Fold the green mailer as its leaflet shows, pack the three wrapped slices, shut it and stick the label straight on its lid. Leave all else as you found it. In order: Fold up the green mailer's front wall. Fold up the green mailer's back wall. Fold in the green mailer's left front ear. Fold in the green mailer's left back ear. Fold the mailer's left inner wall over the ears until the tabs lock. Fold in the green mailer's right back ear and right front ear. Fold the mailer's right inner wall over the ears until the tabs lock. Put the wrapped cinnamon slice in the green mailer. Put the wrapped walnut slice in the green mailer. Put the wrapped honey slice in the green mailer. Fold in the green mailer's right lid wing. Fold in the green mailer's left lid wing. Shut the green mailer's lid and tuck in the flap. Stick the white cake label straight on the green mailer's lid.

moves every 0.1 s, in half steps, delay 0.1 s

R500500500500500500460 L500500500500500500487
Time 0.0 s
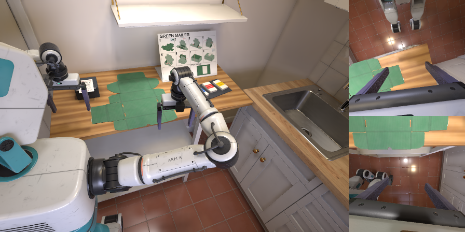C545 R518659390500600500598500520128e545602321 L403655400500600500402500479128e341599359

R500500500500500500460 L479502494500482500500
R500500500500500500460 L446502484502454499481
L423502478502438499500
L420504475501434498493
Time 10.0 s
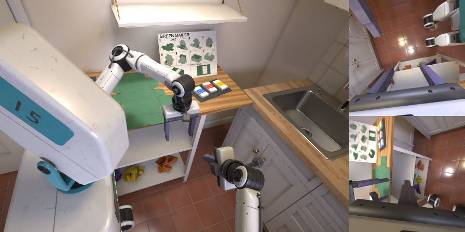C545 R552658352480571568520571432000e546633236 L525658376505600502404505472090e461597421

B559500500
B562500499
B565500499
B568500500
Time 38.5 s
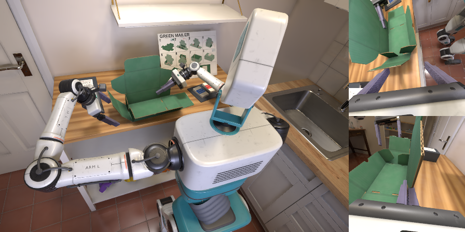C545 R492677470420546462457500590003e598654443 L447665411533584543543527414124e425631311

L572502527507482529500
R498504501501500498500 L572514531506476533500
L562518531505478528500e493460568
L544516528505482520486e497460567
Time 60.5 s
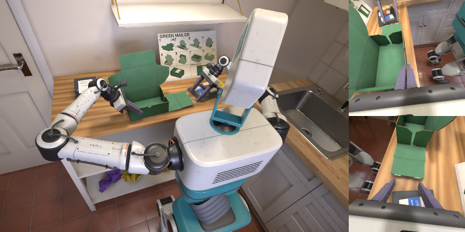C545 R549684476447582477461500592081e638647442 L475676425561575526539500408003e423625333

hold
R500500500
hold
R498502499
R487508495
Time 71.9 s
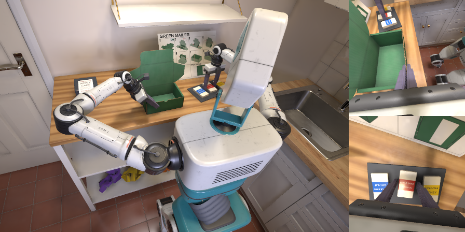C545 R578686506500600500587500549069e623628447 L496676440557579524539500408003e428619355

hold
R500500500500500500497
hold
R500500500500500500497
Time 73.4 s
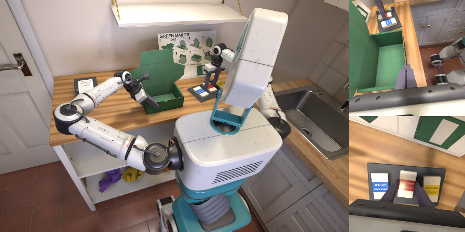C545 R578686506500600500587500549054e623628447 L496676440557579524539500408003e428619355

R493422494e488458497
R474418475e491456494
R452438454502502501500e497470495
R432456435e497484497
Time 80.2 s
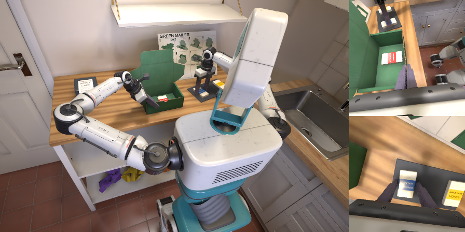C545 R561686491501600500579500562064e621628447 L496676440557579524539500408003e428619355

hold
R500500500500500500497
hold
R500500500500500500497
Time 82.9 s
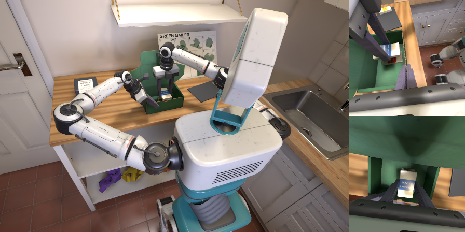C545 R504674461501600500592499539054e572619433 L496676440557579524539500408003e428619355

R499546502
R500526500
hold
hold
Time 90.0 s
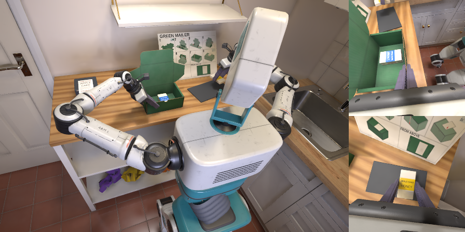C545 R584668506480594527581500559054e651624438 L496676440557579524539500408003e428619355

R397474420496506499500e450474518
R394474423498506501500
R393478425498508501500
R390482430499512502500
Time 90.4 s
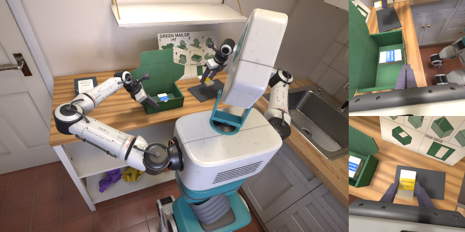C545 R561662488482595527584500555054e640619442 L496676440557579524539500408003e428619355

R385488435503516503500
R381492442503516503500e397472508
R381498449502514501500e388474500
R378502454500510500500e380484492
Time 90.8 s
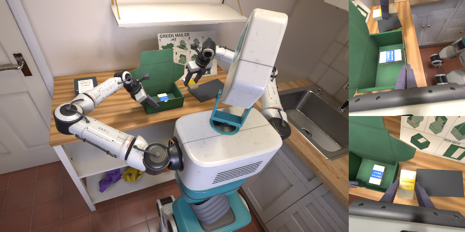C545 R536659473485594530589500545054e619613445 L496676440557579524539500408003e428619355

R378510460500506500500e380494483
R397524467499504502500e404502481
R424540476499504502500
R457560489
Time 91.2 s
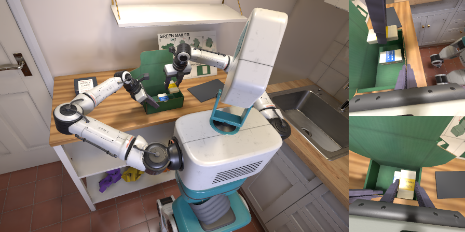C545 R511661464487594531592499540054e593611441 L496676440557579524539500408003e428619355

R484570498
R500564500
R502548501
R500526500
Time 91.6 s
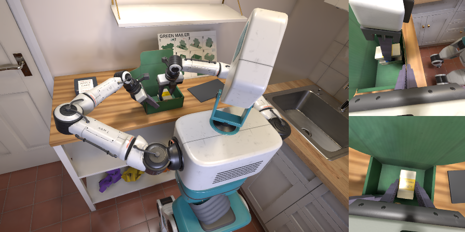C545 R505675462487594531592500539054e589618442 L496676440557579524539500408003e428619355

hold
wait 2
R500500500500500500522
hold
hold
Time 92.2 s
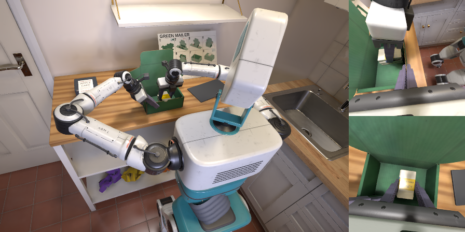C545 R505678462487594531592500539054e589620442 L496676440557579524539500408003e428619355

hold
hold
hold
R500476500
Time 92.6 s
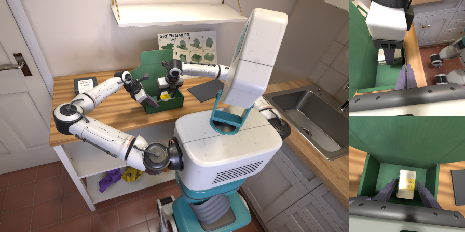C545 R505678462487594531592500539076e589620442 L496676440557579524539500408003e428619355

R500436500
R510418509502496501497e508458494
R527424522501490502500e535460501
R553444541502482507500
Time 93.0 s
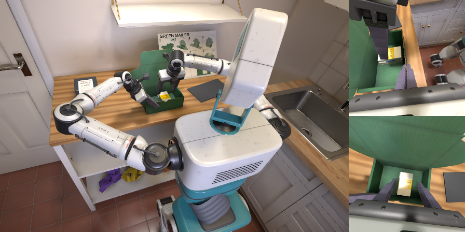C545 R507665463486594532591500541076e589615441 L496676440557579524539500408003e428619355

R579464562506472510500
R592478574508466510500
R594482574507464512497
R579484564507458512500
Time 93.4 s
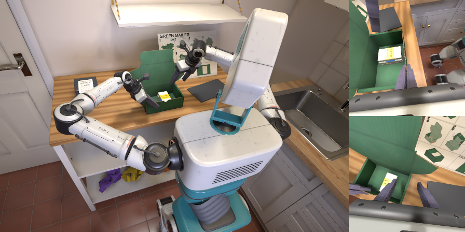C545 R524657477472591531580504560070e611615445 L496676440557579524539500408003e428619355

R554486545511448515497
R532488529511442520500e579536490
R522490520513436520497
R520490518515434521500
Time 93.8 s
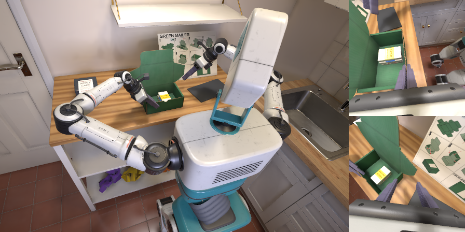C545 R535654486449583521548508587064e633623445 L496676440557579524539500408003e428619355

R527490524515434522497
R524490543513446520500
R509492570511464513500
R492496580509482506500
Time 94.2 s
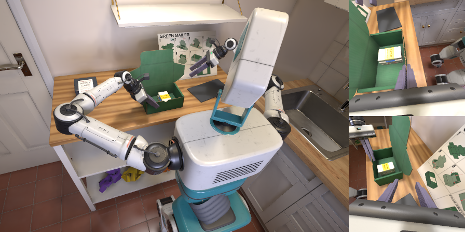C545 R540652495431572502506503600061e638631444 L496676440557579524539500408003e428619355

R481498572503496503500
R480500563502504501500
R478500562502506499500
R481498551
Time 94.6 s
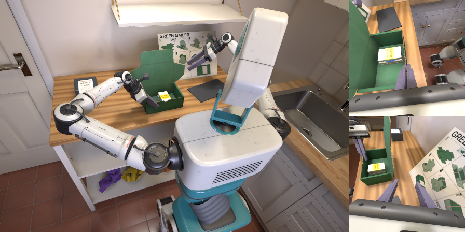C545 R537652510429570501502501600061e621628447 L496676440557579524539500408003e428619355

R490500524
R498500508
hold
hold
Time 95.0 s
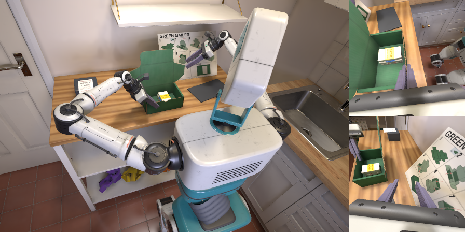C545 R535652515429571502503500600061e610624447 L496676440557579524539500408003e428619355

R459500475
R427500448500498500500e514518502
R451500427501484504500e532520502
R494500418500470506500
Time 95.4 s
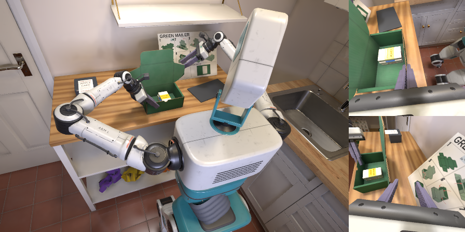C545 R525651507429571500500500600061e612626447 L496676440557579524539500408003e428619355

R505500417497460510500
R490500419497458510500
R466500425498460508500
R442498435497466505500
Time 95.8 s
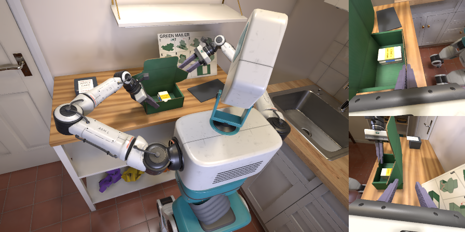C545 R525652490428566480473499596060e618631447 L495676440557578524539500408003e428619354

R422498459497480503500
R419498479499494502460
R446500492500500500460
R481500501500502500460
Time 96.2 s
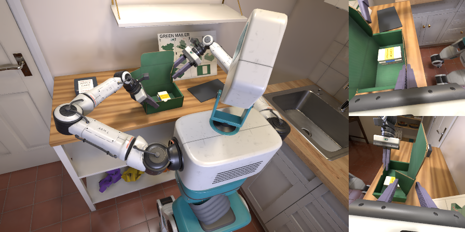C545 R509652482430565470461500592061e603630447 L495676440557579525540500408003e428619354

hold
R501500502500500500460
hold
hold
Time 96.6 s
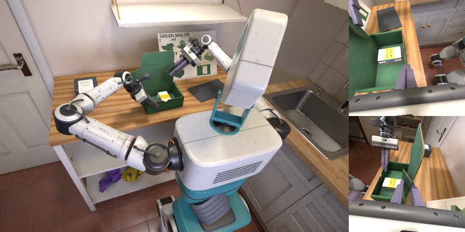C545 R509651482430565470461500592022e601630446 L496676440557579525539500408003e428619355

hold
hold
hold
hold
R498500499500502500497
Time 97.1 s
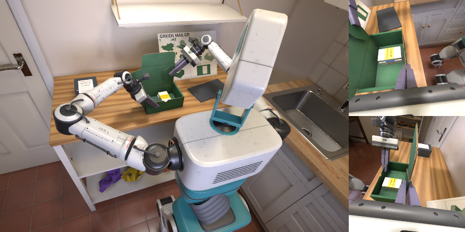C545 R509651482430565470461500592008e601630446 L496676440557579524539500408003e428619355

L500500500500500500540
L500500500500500500540e501490498
L500500500500500500540e501490498
L500500500500500500540
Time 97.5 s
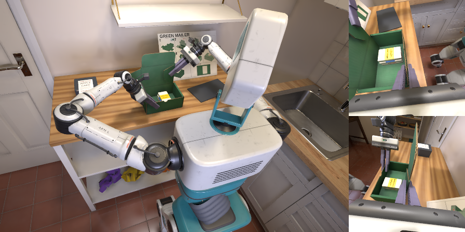C545 R509651482430565470461500592007e601630446 L496676440557578524539500408021e428618355

L500502500500500500528
R499500502500500500500
L500500500
hold
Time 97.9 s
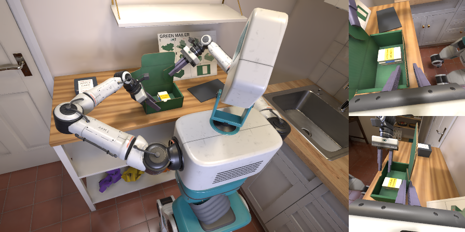C545 R508651482430565470461500592007e601629446 L496676440557578524539500408055e428618355

hold
hold
L496494499
L475462492501500498500
L452428487501498496500
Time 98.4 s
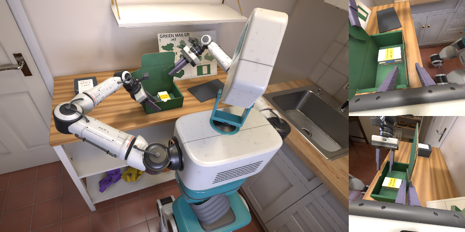C545 R508651482430565470461500592007e601629446 L495675440557578524539500408060e428618354

L433424497502492494500
L421436510502486494500
R500500500 L404454529502476492500
L392464542504470493500
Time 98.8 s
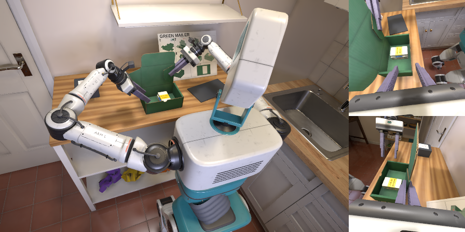C545 R508651482430565470461500592007e601629446 L479659440558575531546500411060e426617347

L387470547503466495500e499498489
L390472550503466495500e502492501
L400478565503472497500
L415486581502478499500
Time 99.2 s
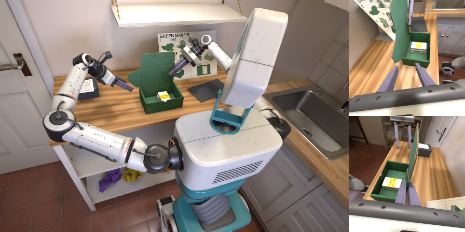C545 R509651482430565470461500592007e601629446 L454653451553571546567499426060e426617345

L436494589502486499500
L450500590502490501500
L488500579
L550502554
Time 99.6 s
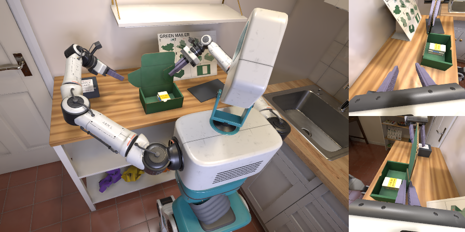C545 R508651482430565470461500592007e601630446 L440651470549570552574499432060e432616363

L582502517502508501500
L573498473505524497500e490498481
L559498449506536493500
L563502448506542493500
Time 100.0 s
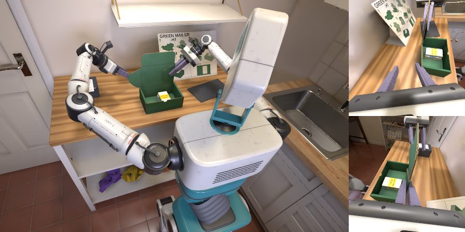C545 R509651482430565470461500592007e601629446 L455651470555569547565499424060e434615366

L572502463504540493500
L581502482502536494500
L581502507501528496500
L576500532
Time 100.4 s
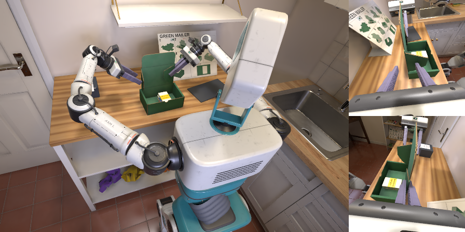C545 R509651482431565469459500591007e600629446 L470651464569565532542500409060e434618368

L558500540501504498460
L529500524500500500460
L506500508500498500460
hold
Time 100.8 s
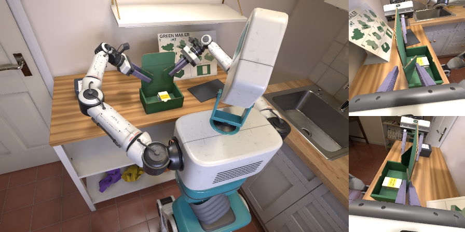C545 R509651482430565470461500592007e601629446 L480651470571564529539499408060e439618376

hold
L498500501500500500460
hold
hold
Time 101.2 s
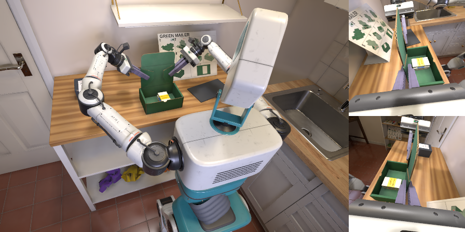C545 R508651482430565470460500592007e601629446 L480651470571564529538499408009e439618376

hold
L500502500500498500497
hold
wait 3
R502500501507502504500 L501502498506498502500
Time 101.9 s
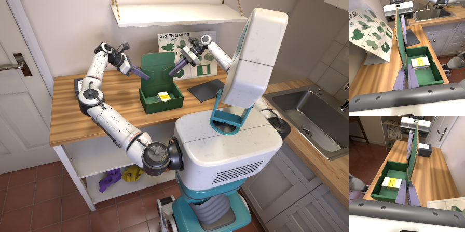C545 R508651482430565470460500592007e600629446 L480651470571564529538499408008e439618376

R504502491520502509500e570524510 L504504491521498507500
R508504484530502512500 L506504483530498512500
R509506480535502515500 L508508477535498515500e457500425
R510508478541502519500 L508510477539498516500
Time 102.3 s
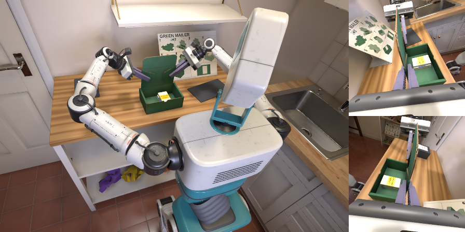C545 R510652479426564481461482590007e612633447 L481652467566563540538518409008e434619368

R510512478543502519500 L510512478541498517500
R509514480541500519500 L508514477541498517500
R509516480541500519500 L507516479541500517500
R509516480539500518500 L507518479538500514500
